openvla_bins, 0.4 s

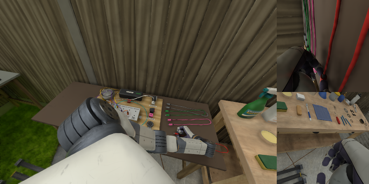R 538 468 24, 0 73 68, 85 -36 38, 6, tips 18 32 106, 18 62 108, 7 44 74, -10 40 66, -22 39 59. L 276 306 775, -72 31 61, -30 65 -69, 1, tips 18 -34 107, 18 -57 109, 6 -44 69, -10 -40 61, -21 -39 56. Base. Head 58 43. Camera 1558, 0 -73 -69

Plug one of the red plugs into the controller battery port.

128 128 128 128 128 128 18 128 128 128 128 128 128 128 128 128 128 128 128 128 128 128 128 113 114 128 128 128 0 127 133 133 126 124 133 128 128 124 128 127 125 127 128 126 128 128 128 128 128
